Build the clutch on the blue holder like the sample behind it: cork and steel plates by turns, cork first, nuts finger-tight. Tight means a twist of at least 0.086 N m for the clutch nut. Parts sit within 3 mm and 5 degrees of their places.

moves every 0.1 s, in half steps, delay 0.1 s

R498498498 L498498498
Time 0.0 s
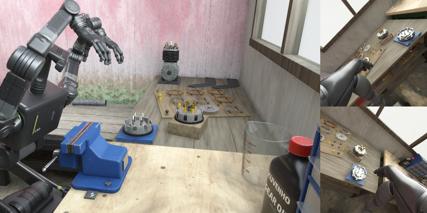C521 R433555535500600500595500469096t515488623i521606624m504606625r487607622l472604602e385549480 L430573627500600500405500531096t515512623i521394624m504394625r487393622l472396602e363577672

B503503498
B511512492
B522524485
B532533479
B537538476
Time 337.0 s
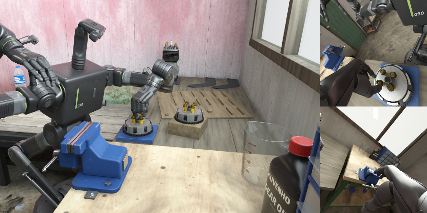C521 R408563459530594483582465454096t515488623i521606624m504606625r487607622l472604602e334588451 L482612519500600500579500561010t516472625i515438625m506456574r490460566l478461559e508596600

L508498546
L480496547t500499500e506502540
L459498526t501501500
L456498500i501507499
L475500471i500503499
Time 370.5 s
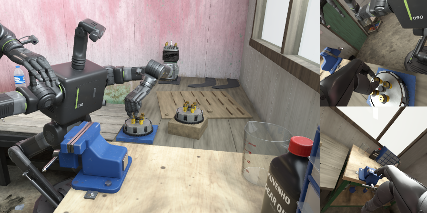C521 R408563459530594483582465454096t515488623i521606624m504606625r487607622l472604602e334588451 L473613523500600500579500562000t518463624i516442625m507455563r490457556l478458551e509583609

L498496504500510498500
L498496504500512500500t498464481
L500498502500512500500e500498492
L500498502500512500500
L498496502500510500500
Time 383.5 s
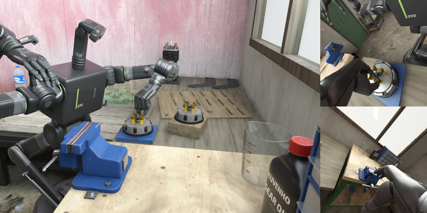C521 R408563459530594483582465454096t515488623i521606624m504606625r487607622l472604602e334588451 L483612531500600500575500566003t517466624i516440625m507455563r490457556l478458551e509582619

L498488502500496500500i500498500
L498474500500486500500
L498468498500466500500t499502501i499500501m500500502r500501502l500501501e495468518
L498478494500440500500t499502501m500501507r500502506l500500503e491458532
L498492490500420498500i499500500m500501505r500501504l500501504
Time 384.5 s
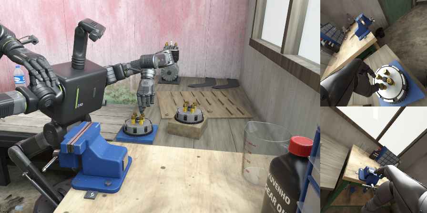C521 R408563459530594483582465454096t515488623i521606624m504606625r487607622l472604602e334588451 L482608527500600501493500600007t516470624i515437625m507458571r490460564l479461558e504562625

L495496486498408500500e470432445
L495500488500412500500r500499501e469440435
L498504490500424500500m499499501r500499501e473456435
L500516492498448500500m499499501e482476449
L496524494498472500500
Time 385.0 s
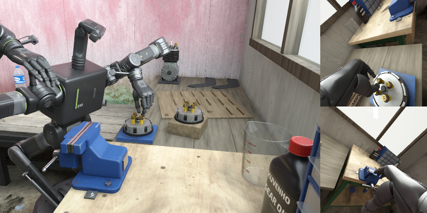C521 R408563459530594483582465454096t515488623i521606624m504606625r487607622l472604602e334587451 L481609523500600500429500571008t516470624i515437625m506457573r490460566l478461559e498550611

L487520489500488500500
L489506482m500500501
L509498484
L528496499
L533498523
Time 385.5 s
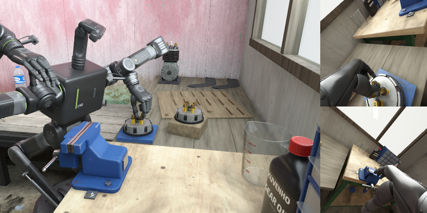C521 R408563459530594483582465454096t515488623i521606624m504606625r487607622l472604602e334588451 L481612519500600500424500565008t516470624i515437625m506457574r490460566l478461559e498551607

L520498541t498498500
L498500546t492496499
L477498531t493493499
L458498504t498498499e489484482
L461498482t501500500e486484465
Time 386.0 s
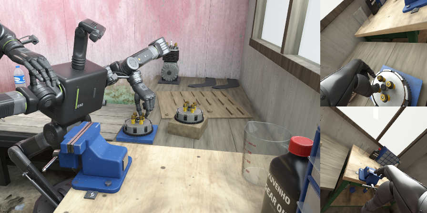C521 R408563459530594483582465454096t515488623i521606624m504606625r487607622l472604602e334588451 L481612526500600500424500565007t514469624i515437625m506457574r490460566l478461559e498550611

L483498467t501501500i500501500e488490462
L501498470i501507499e497502474
L516498495i501506499e504506502
L517498513t502501500i500501499
L511498516
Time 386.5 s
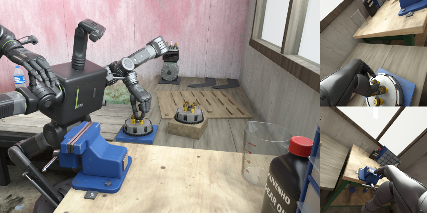C521 R408563459530594483582465454096t515488623i521606624m504606625r487607622l472604602e334588451 L480612521500600500424500565007t514469624i515438625m506457574r490460566l478461559e497550608

Li500499500
hold
L500498502
L500498504500498500500
L500500504500466500500
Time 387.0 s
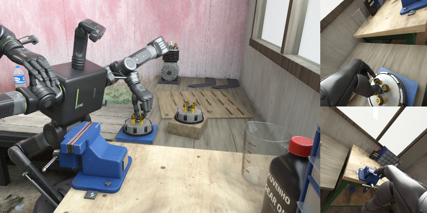C521 R408563459530594483582465454096t515488623i521606624m504606625r487607622l472604602e334588451 L481612522500600500424500565008t515470624i516437625m506457575r490460566l478461559e498550609

L500500504500428500500
L498500500500434500500e467474439
L498498500500464500500
hold
L500498506
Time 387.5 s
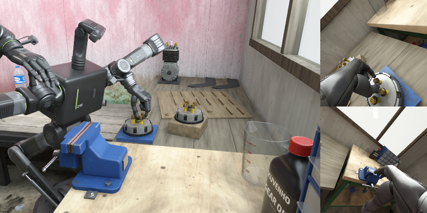C521 R408563458530594483582465454096t515488623i521606624m504606625r487607622l472604602e334588451 L481612522500600500405500532008t515470624i516437625m506457575r490460566l478461559e493546600

hold
Lt500496500i500503500
L498498502500502498500i500504500
Lt500496500
Lt500496500i500504500
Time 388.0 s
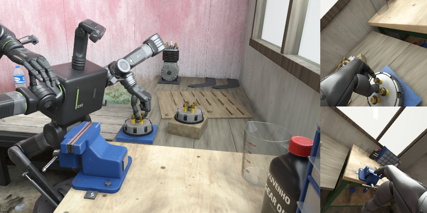C521 R408563459530594483582465454096t515488623i521606624m504606625r487607622l472604602e334588451 L481613523500600500405500532004t515467624i516440625m506457575r490460566l478461559e493546600

L500498502500502500500i500499500
Lt501491497i502510497m500500499r500500499
L500498502498506500500t502477490i504523489m500500497r500500497l501499498
L500498502498512500500t504466482i507534481
L500498502500518500500t505465481i505534480m500500497r500500497l501499497
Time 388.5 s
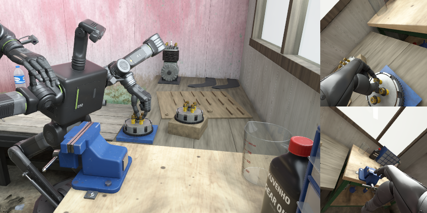C521 R408563459530594483582465454096t515488623i521606624m504606625r487607622l472604602e334588451 L481613523500600500406500535000t515464624i521443625m506457573r490460564l479460558e493546601

L500498502500524500500m500500497r500500497
L500496504500526500500m500500497r500500497l500500498
L500496506500522500500i506532482m500500497r500500497l500500498
L500498504500516500500m500500497r500500497l500500498
L500498504500512500500
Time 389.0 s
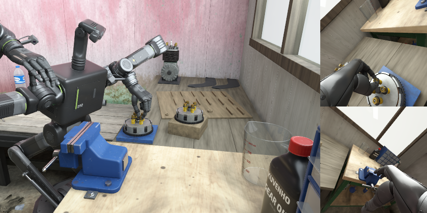C521 R408563459530594483582465454096t515488623i521606624m504606625r487607622l472604602e334588451 L481613523500600500415500552000t515464623i516443625m506456568r490460560l479460554e496549605

L500498504500510500500t505466482i507533481m500500497r500499497l500499498
L500498504500512500500
L500498504500514500500m500500497l500499498
L500496504500522500500m500499498r499499499
L500496504500528500500e511510526
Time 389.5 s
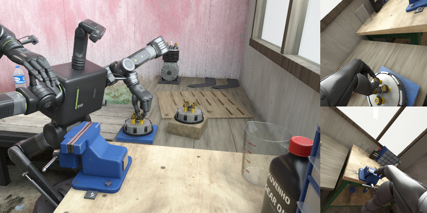C521 R408563459530594483582465454096t515488623i521606624m504606625r487607622l472604602e334588451 L481613523500600500421500561000t517464623i516442625m506456564r490459557l478459552e498551608

L500498504498532500500
L500498502498532500500t502466482m500499499r500498499
L500498502500532500500
L500496502500534500500
L500498502500534502500
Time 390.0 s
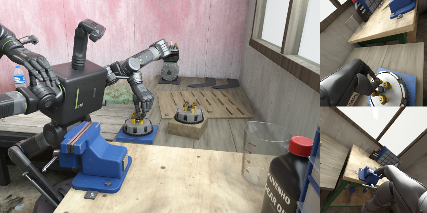C521 R408563459530594483582465454096t515488623i521606624m504606625r487607622l472604602e334588451 L481613523501600500440500580000t521464623i516443625m506455563r490457556l478459551e501555615

L498498502500532502500t498466483e509514524
L498496502500532500500
L498496500500534500500t495467483
L498498500498534500500
L496498500498530500500
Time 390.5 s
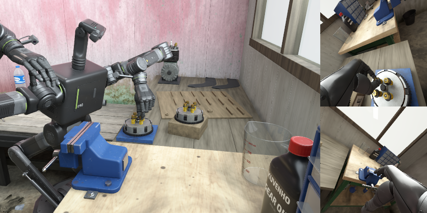C521 R408563459530594483582465454096t515488623i521606624m504606625r487607622l472604602e334588451 L482613523500600500462500592000t524462623i516442625m506454563r490457556l478459551e503558619

L504498506500520500500t492472485i507533480
L507500512502514500500t497482489i507530482
L505498512500510500500
L505498512500510500500t491511506i499493502m500502512r500503510l501502509
L503500512502510500500t490511507
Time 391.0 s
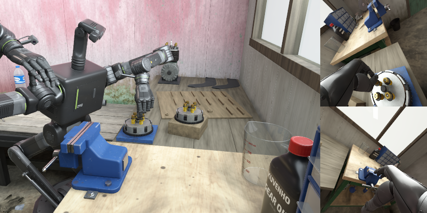C521 R408563459530594483582465454096t515488623i521606624m504606625r487607622l472604602e334587451 L481612521500600499481501598000t525446617i517447623m506455563r490457556l478459551e505562621

L502500510502512500500
L504502506502520500500t491506503i501507498m500500502l500500501
L506504506502526500500t493493496i504523491m500500497r500500498l500500498
L506504506500530500500t496481487i507534482r500500497e506518506
L504504506500532500500t496479486i507534480m500500497r500500497l501500497
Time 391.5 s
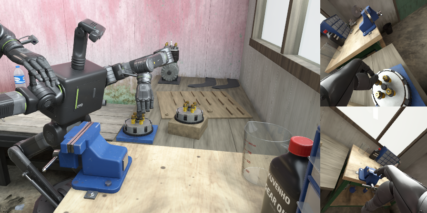C521 R408563459530594483582465454096t515488623i521606624m504606625r487607622l472604602e334587451 L481612522500600499498501600000t526446619i518443625m506457572r490460564l479461558e506566622

L502502506502532500500m500500497r500500497
L502500508502532500500t489512506i499496501m500500503r500500503l500500502
L500500508502532500500t491504502i502508497m500500503r500500503l500500502
L500500508500528500500t493490494i504522489m500499500r500499500l500499500
L502504506502516500500t495480486i507534480m500500497r500500497l501500497
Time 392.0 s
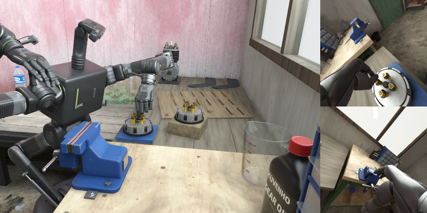C521 R408563459530594483582465454096t515488623i521606624m504606625r487607622l472604602e334587451 L481612522500600499525501597000t525445619i516443625m506457573r490460565l479461558e507571621

L502502506502506500500m500500497r500500497l501500497
Lm500500497r500500497l500500498
Lt495482488m500500497r500500497l500500498
Lm500500497l500500498
L500498504500500500500m500500497r500499497l500499498
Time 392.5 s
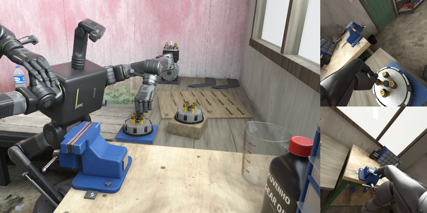C521 R408563459530594483582465454096t515488623i521606624m504606625r487607622l472604602e334587451 L481612522500600499530501595000t526443618i516445624m507456568r490460560l479460555e508572620

Lm500500497l500499498
Li507531482m500500497l500499498
Lm500499498r499499498
Lt495483488i506530482m500499498l500499499
L500498504500500500500t494490493i504523488m500499497r500499498l500499498
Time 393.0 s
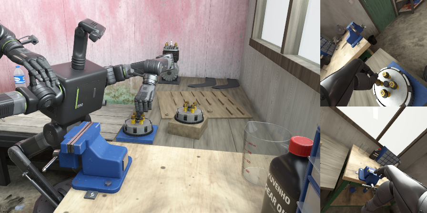C521 R408563459530594483582465454096t515488623i521606624m504606625r487607622l472604602e334587451 L481612521500600499530502595000t526443617i517446624m507455563r490458556l478459551e508572620

Lt493498497i502515494r500499498
Lt492505501i500507498m500499497r500499498l500499498
Lt491512504i499498502r500499498l500499498
L500498502500500500500t491512504i498497502m500500501r500499501l500500501
Lt492510503m500501504r500500503l501501503
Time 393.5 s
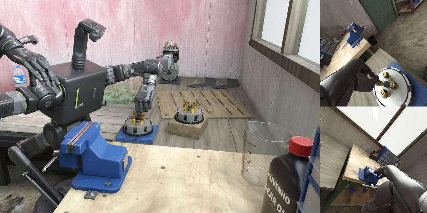C521 R408563459530594483582465454096t515488623i521606624m504606625r487607622l472604602e334587451 L481612521499600498531502595000t524450619i516444626m507454560r490457554l478457549e508572620

Lm500502506r500501505l501502504
Lm500501505l501502503
Lr500501503l501501502
Lm500500502
L504502508504498498500t494509504i498499500m500500502r500500502l500500502
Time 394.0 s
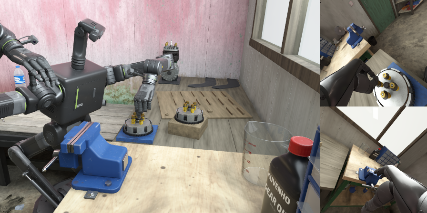C521 R408563459530594483582465454096t515488623i521606624m504606625r487607622l472604602e334587451 L480612521499600498531503595000t523452619i516442626m507456567r490458560l479460554e508573620

L504502510506498498500t494515504i498495500r500501504l500501504
Lt494519504i498493500m499500502r500501505
L504500508t494521505i498494500m499500502r500501505l500500503
L504494510t492523506m500500502r500500502l500500502
L503486512t492521506m500500502r500500501
